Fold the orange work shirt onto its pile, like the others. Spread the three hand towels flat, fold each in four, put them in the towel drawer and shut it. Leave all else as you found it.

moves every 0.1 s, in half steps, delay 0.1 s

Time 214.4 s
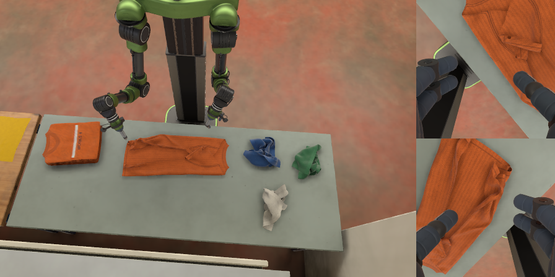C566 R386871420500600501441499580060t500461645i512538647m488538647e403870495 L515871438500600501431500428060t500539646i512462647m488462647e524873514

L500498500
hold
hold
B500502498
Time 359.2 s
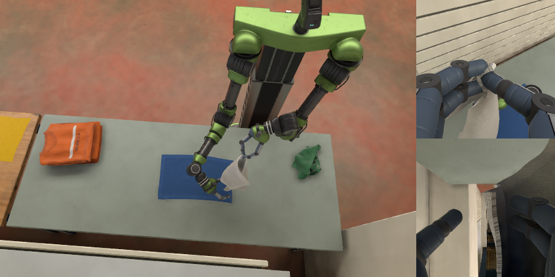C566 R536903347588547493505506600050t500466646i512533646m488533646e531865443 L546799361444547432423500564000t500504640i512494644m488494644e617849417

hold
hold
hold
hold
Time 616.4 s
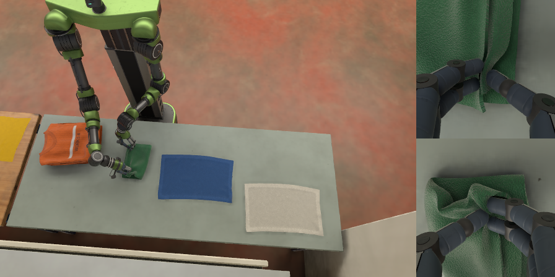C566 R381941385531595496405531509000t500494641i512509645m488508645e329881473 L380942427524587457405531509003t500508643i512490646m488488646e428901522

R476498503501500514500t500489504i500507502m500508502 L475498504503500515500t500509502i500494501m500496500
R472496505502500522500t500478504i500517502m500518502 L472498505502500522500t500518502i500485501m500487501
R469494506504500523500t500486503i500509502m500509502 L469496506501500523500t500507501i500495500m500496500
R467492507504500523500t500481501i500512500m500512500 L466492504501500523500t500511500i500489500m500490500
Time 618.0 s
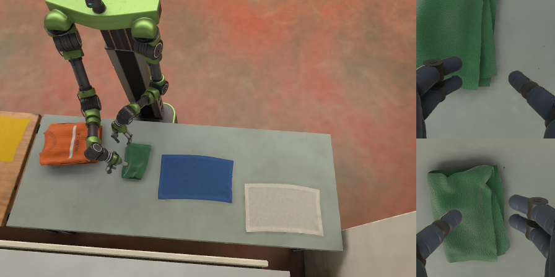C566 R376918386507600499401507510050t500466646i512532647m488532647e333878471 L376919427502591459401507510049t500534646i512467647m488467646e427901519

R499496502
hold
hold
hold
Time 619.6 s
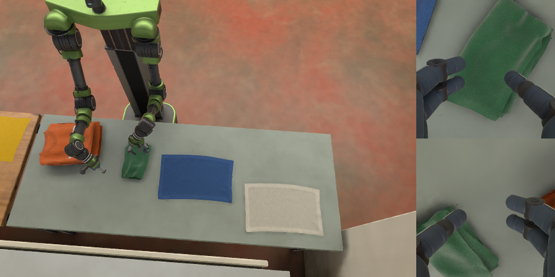C566 R342915379501600495416503554043t500470646i512530647m488530646e321883475 L405916405498597475408488463042t500529646i512471647m488470647e426900504

R418518487502534501500i500499500 L522516423513466505500
R418524487502536501500t500501499 L508522415514466503500t500499500i500501500
R417528489503536499500t500501500m500499500 L500528413514466503500m500501500
R417530489503536499500m500499500 L497530409515466501500
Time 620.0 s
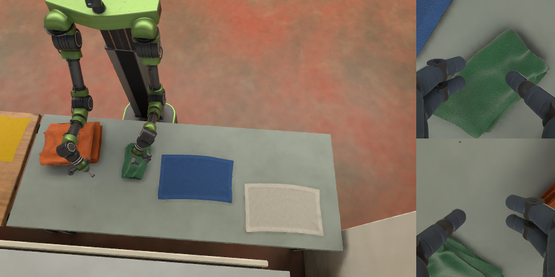C566 R328920377500600497429502571042t500470645i512529647m488529646e316884475 L408920390499599484418490443042t500530646i512471647m488471646e425896490

R417530489503536499500t500504500i500496499m500497500 L496530411515466501500i500501500m500501500
R418530487502538501500t500501500i500498500m500499500 L495530409513466500500t500499500
R418530487502538501500t500504499i500496499m500497499 L497530409512466502500t500496499i500503499m500503499
R420528488501536498500t500499500i500500501m500500501 L496528411512466502500t500499500i500501500m500501500
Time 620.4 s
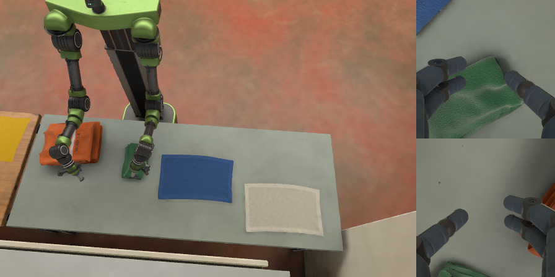C566 R313925374499600499448501585037t500472645i512527647m488527646e312883475 L407926373501600494432496427039t500529645i512472647m488472646e424890474

R431524492501530498500i500501500m500500501 L496524427512472502500
R448518495500522500500i500501500 L496518445509478500500
R470510497500514500500 L498510470
Rm500500499 L500502488500494500500
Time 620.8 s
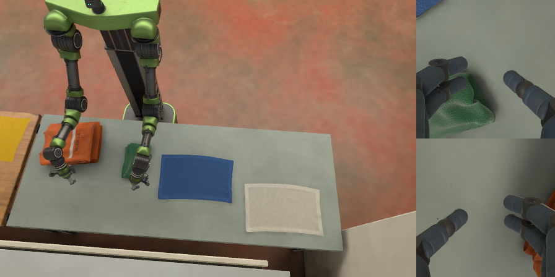C566 R303929372500600500461500592038t500472645i512527647m488527647e308883475 L407930362501600501444501417038t500528646i512473647m488472646e422882463

hold
hold
hold
hold
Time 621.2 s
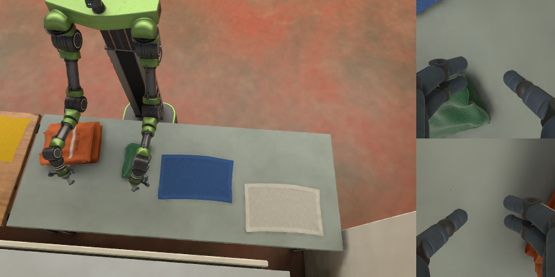C566 R302929372500600500462501593038t500472645i512527646m488527646e308883474 L407930362500600500445500417039t500528646i512473647m488472646e422882463

hold
B500502500
B500507500
B501515500
B501523500
B501530499
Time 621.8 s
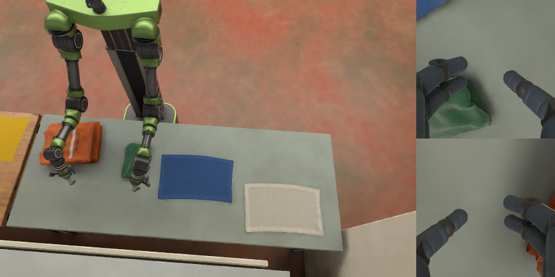C566 R306930372501600499462501593038t500472645i512527646m488527646e314883474 L410929361501600500444501417039t500528646i512473647m488472646e428882462

B502537499
B502544499
B502550500
B502555499
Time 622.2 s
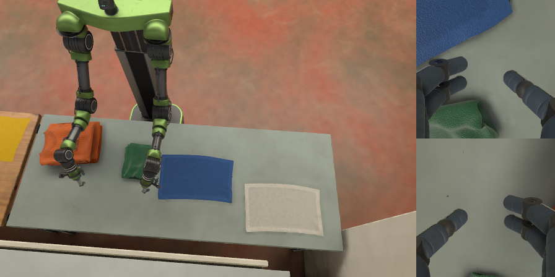C566 R323930369501600500463501593038t500472645i512527646m488527646e333883471 L428930359501600500444501417039t500528646i512473647m488472646e447882459

B503559499
B503563499
B503566499
B503568499
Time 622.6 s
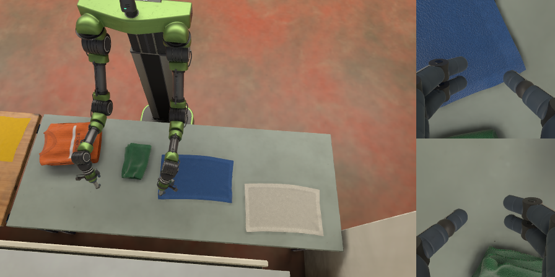C566 R349929366501600500463501593038t500472645i512527646m488527646e360883467 L454930355500600500444501417039t500528646i512473647m488472646e474882455

B503569499
B503569499
B503569499
L501498503 B503567499
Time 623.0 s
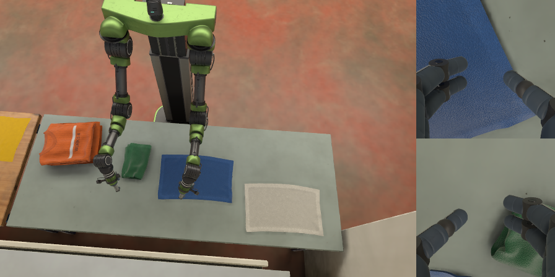C566 R379929361500600500463501593038t500472645i512527646m488527646e390883463 L483930350500600500444500417039t500528646i512473647m488472646e504882450

B503565499
B503562499
R498498504 B503558499
B502552500
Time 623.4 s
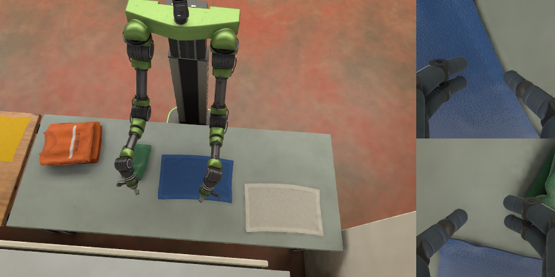C566 R407929357500600500463500593038t500472645i512527646m488527646e417883459 L511930345500600500443500418039t500528646i512473647m488472646e531882445

B502547500
R496498503500500500500 B502541499
B502535499
R496500503 B501528500
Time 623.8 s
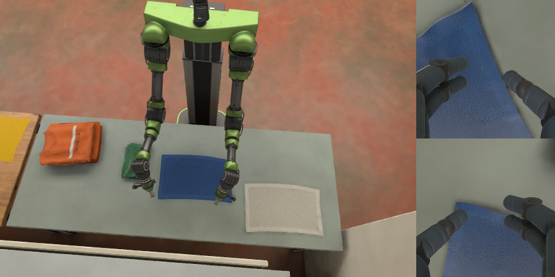C566 R426929354500600500464500593038t500472645i512527646m488527646e435883456 L531930342500600500443500418039t500528646i512473647m488472646e549882442

B501520500
B500512500
hold
hold
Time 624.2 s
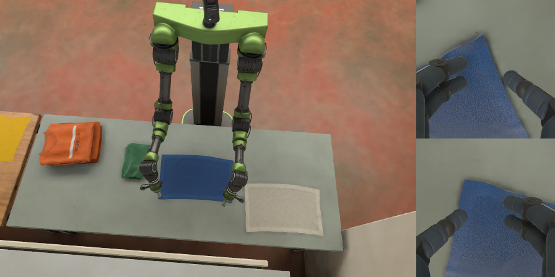C566 R434929353500600500463500593038t500472645i512527646m488527646e441883455 L539930341500600500443500418039t500528646i512473647m488472646e555882442

hold
hold
hold
hold
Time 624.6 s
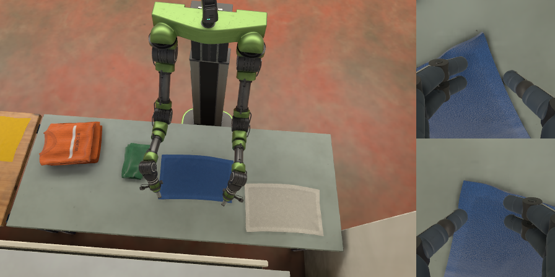C566 R433930353500600500464500593038t500472645i512527646m488527646e441883455 L538930341500600500443501418039t500528646i512473647m488472646e555882442

hold
hold
hold
R502506501 L499506506500498500500
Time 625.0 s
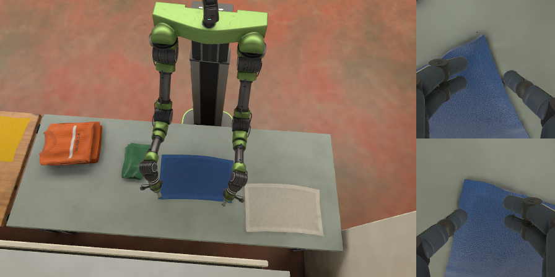C566 R434929353500600500464500593038t500472645i512527646m488527646e441883455 L538930341500600500443500418039t500528646i512473647m488472646e555882442

R508516498500502500500 L499514511
R514528496500504500500 L500526516500496500500
R517536493500504500500 L498534520500494500500
R517542493500504500500 L497542521499492502500
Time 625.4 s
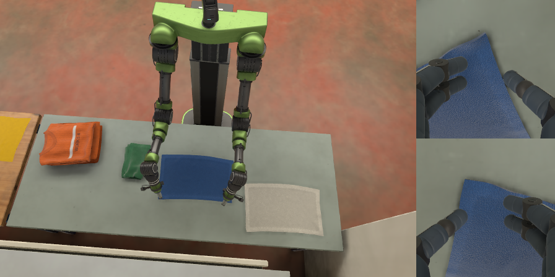C566 R435933353500600500465500594038t500472645i512527646m488527646e442882455 L538933343500600501445501417039t500528646i512473647m488472646e555884444

R517544493500504500500 L497544521499492502500
R514546496 L499546518
R511546497 L500544513
R505540498 L500540509
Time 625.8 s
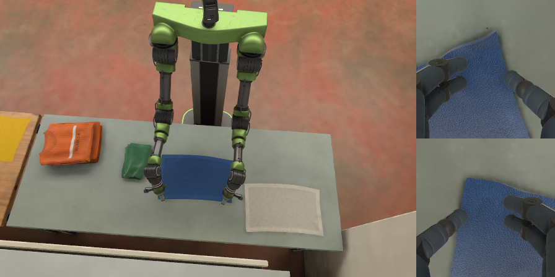C566 R438941351500600500467500594038t500472645i512527646m488527646e443882454 L537941346500600500448500414039t500528646i512473647m488472646e555886448

R502530501 L501528503498500499500
R501516503 L499516502
L499506502
hold
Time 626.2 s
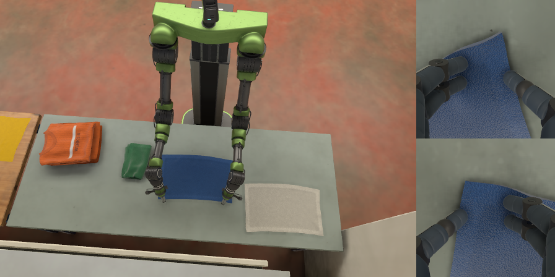C566 R438946351500600500467500594038t500472645i512527646m488527646e443881453 L537946346500600500448500414039t500528646i512473647m488472646e555887448

hold
hold
R499498502500502500500
hold
hold
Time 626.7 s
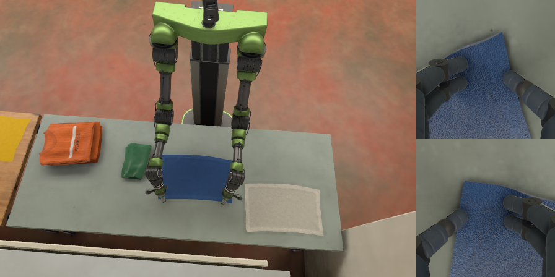C566 R438947351500600500467500595038t500472645i512527646m488527646e443881453 L537946346500600500448500414038t500528646i512473647m488473646e555887448

R501500503 L501500503
R501504503 L501502503
R501506503 L501504503
R501508503t500503500i500498500m500498500 Lt500498500i500503500m500503500
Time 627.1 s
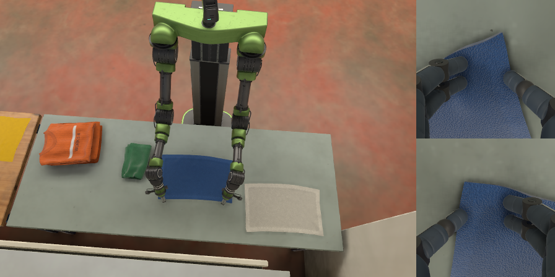C566 R438947351500600500468500595038t500472645i512527646m488527646e443881453 L537947346500600500448500414038t500528646i512473647m488473646e555887448

Rt500508498i500495499m500495499 L501504503t500493498i500505499m500505499
R500506504t500517495i500487497m500487497 L503504504t500485495i500511497m500511497
R499504506t500525490i500480494m500480494 L503504504t500477491i500518494m500517495
R498504508t500522490i500481494m500481494 L502504505t500477490i500519494m500519494
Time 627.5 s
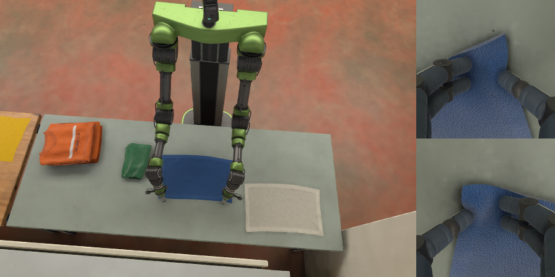C566 R438947351500600500468500595014t500486641i512517644m488518644e443881453 L538947347500600500448500414016t500515641i512482644m488482644e555887448

Rt500515494i500486496m500485496 L502502505t500483493i500515495m500515495
R498502508t500507499i500492499m500492499 L503502506t500491498i500510498m500510498
R498502508t500505500i500493499m500494499 L505502507t500493499i500508499m500507499
R497504510t500508498i500491498m500492498 L504504509t500491497i500510497m500508498
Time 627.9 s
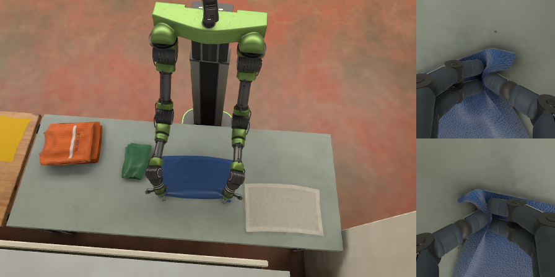C566 R438948352500600500468500595000t500493639i512510643m488509643e443882454 L538948347500600499448499414000t500507640i512489643m488490643e555887449

Lt500490496i500511496m500509497
R498506508t500510497i500490497m500491497 L503506506t500488495i500512495m500510496
R497506510t500513494i500488495m500488495 L504506509t500487494i500513495m500511496
R495506513t500514494i500487495 L506506510t500486494i500514495
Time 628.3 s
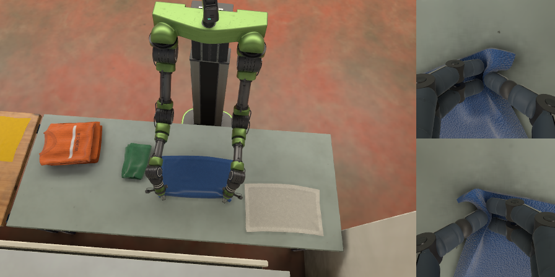C566 R438948353500600500468501595000t500494640i512509644m488509644e443883455 L538948348500600499448499414000t500507640i512490644m488491643e555888450

Rt500514493i500486494m500487495 L506508510m500512495
R497508510 Lt500485493i500514494
Li500514494m500512495
L502508505
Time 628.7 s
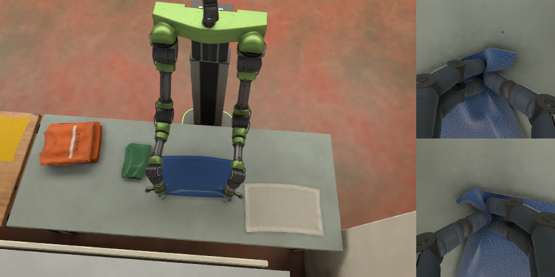C566 R437947354500600499468501595000t500494641i512509644m488508644e443883456 L539948349500600499448499414000t500508641i512490644m488492644e556888451

Rt500515493
hold
Rm500487494 Lt500484493i500515494
Ri500486494 L502506505
R498498508 L502498508
R498486512 L502486513503498499500t500484492m500513494
R497468521 L503468520i500516493
R498450529497500501500t500515492i500485493m500486494 L502450526500500500500t500483491
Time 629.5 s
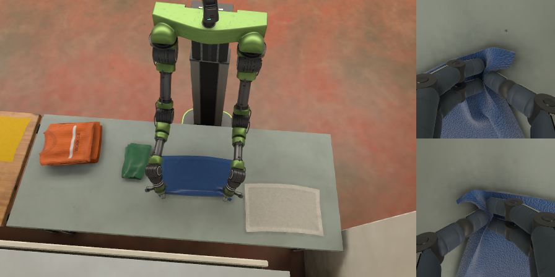C566 R437946355500600500468500595000t500494641i512509644m488508644e443885458 L539946350500600500449500414000t500507641i512490645m488492644e556889452

R499442538495500502500 L500442537496500500500
R500442546492500502500t500515492 L502442542493500501500
R500448550490500501500 L501448548490500501500
R498452554490500501500 L502452551488500500500m500514494
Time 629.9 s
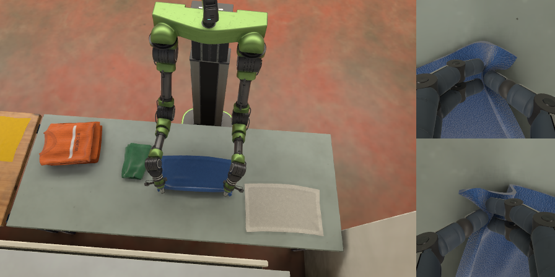C566 R437936362499600495467504594000t500494641i512508644m488508644e444890467 L539936357500600496449496414000t500507641i512490645m488492644e556893460

R499460556488500500500 L502460556488500500500
R499464561487500502500 L502464558488500500500
R499472565487500502500 L502472563487500502500i500517492
R499476568487500502500t500516492 L501478564486500501500
